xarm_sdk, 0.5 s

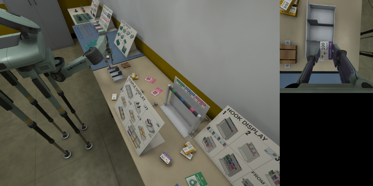R 643 73 93, -4 -33 -94, -100 -5 6, 37. Base. Camera 416 -1046 847, 30 62 -73, 89 -45 -2
arm.set_servo_cartesian([643.4, 72.8, 92.7, 176.4, -19.3, -86.1])
arm.set_gripper_position(262)
base.move(0.0, 0.0, 0.0)

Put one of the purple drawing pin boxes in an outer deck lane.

arm.set_servo_cartesian([638.7, 80.8, 91.3, 175.8, -20.2, -88.6])
arm.set_gripper_position(0)
